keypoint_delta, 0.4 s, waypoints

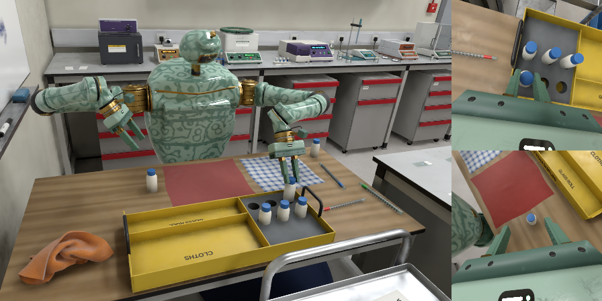R -270 477 1004, 57 82 -1, -3 1 -100, 71. L 239 549 922, 18 82 -54, -94 0 -33, 26. Base. Camera 1462, 2 44 90, 100 -5 0

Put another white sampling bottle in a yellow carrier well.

R500500500 L500505501505500501496499498
